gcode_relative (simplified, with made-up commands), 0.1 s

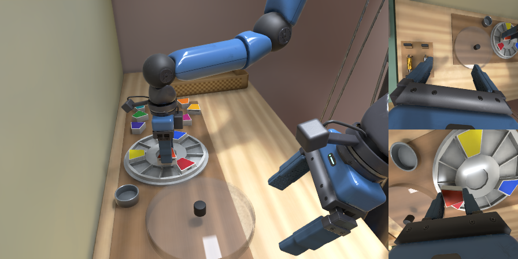R 541 -189 81, 0 0 -100, -40 -91 0, 45. L 494 197 213, 40 -37 -84, -47 -87 16, 94. Base. Camera 726 409 528, -35 -78 -52, -91 42 -3

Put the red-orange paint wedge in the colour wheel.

T1 G91 G1 X1.9 Y4.5 Z-3.6 A-0.2 B0.1 C2.6 S40.3
